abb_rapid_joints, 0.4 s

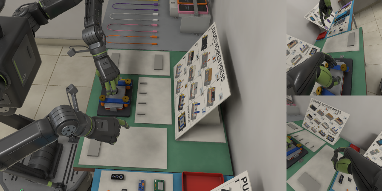R joints 115 77 -99 107 -77 62 -154, 467 -298 154, -6 32 -95, 98 19 0, 0, tips 32 78 94, 29 110 121, 5 40 64, -10 37 59, -22 37 54. L joints 112 28 -105 115 82 -48 43, 416 -29 83, 0 -1 -100, -61 79 0, 37, tips 15 -21 124, 23 -72 125, 6 -73 125, -10 -40 66, -21 -39 60. Torso joints 290. Base. Camera 607 -860 934, -3 69 -73, 100 6 1
T_ROB_R: MoveAbsJ [115.5,76.8,-99.3,107.4,-77.4,61.9,-153.9], vmax, fine, tool0;
T_ROB_R: g_MoveTo 0.0;
T_ROB_R: Set_thumb [32.3,77.7,94.1];
T_ROB_R: Set_index [28.7,110.0,121.2];
T_ROB_R: Set_middle [5.5,40.2,64.1];
T_ROB_R: Set_ring [-10.0,37.4,59.1];
T_ROB_R: Set_little [-22.0,37.4,54.4];
T_ROB_L: MoveAbsJ [112.0,27.6,-104.8,115.0,81.7,-47.6,42.6], vmax, fine, tool0;
T_ROB_L: g_MoveTo 36.8;
T_ROB_L: Set_thumb [15.2,-20.8,123.9];
T_ROB_L: Set_index [23.4,-72.3,125.0];
T_ROB_L: Set_middle [6.0,-72.7,125.1];
T_ROB_L: Set_ring [-9.7,-40.3,66.0];
T_ROB_L: Set_little [-21.1,-38.7,59.6];
Set_torso [290.2];
Set_base [0.0,0.0,0.0];

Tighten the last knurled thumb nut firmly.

T_ROB_R: MoveAbsJ [115.5,76.8,-99.3,107.3,-77.3,62.0,-153.9], vmax, fine, tool0;
T_ROB_R: Set_thumb [33.1,77.9,94.3];
T_ROB_R: Set_index [28.8,109.2,121.3];
T_ROB_R: Set_middle [5.5,40.2,64.3];
T_ROB_R: Set_ring [-10.1,37.3,59.0];
T_ROB_R: Set_little [-21.8,37.5,54.3];
T_ROB_L: MoveAbsJ [115.7,25.4,-108.0,116.2,71.6,-59.6,74.5], vmax, fine, tool0;
T_ROB_L: g_MoveTo 36.7;
T_ROB_L: Set_thumb [15.2,-20.2,123.8];
T_ROB_L: Set_index [23.8,-72.9,125.0];
T_ROB_L: Set_ring [-9.8,-40.2,66.1];
T_ROB_L: Set_little [-20.8,-38.7,59.6];
Set_base [0.1,0.1,0.0];
